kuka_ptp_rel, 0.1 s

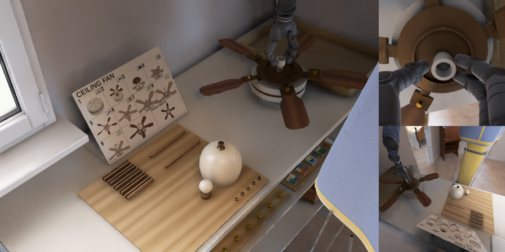R joints 103 33 -143 80 -47 18 -123, 864 -397 972, -2 -1 -100, -13 -99 1, 40, tips 0 -32 177, 15 30 178, -15 30 178. Torso joints 918. Base. Camera -250 747 1996, 64 -39 -66, -55 -84 -3

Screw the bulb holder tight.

PTP_REL {A1 0.53, A2 -0.13, A3 -0.89, A4 0.47, A5 0.97, A6 0.04, A7 -8.66}
GRIP(37.8)
SET_thumb({thumb_x 0.0, thumb_y 2.8, thumb_z 0.0})
SET_index({index_x 0.0, index_y -1.9, index_z 0.1})
SET_middle({middle_x 0.0, middle_y -1.7, middle_z 0.1})
SET_torso({t1 -1.5})
